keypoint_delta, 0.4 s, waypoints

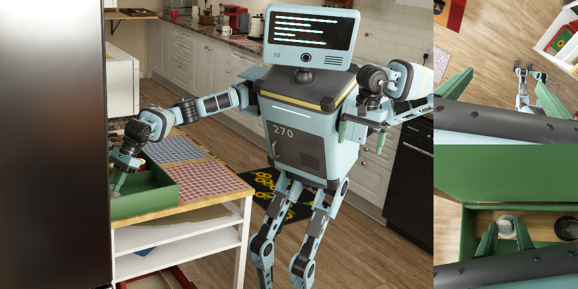R -307 764 1400, -35 87 -35, -70 0 72, 29. L 470 523 1307, 0 100 0, -77 0 64, 110. Base. Camera 848, 2 39 92, 100 -6 0

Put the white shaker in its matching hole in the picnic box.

R501510500480499520520499479 L500500500
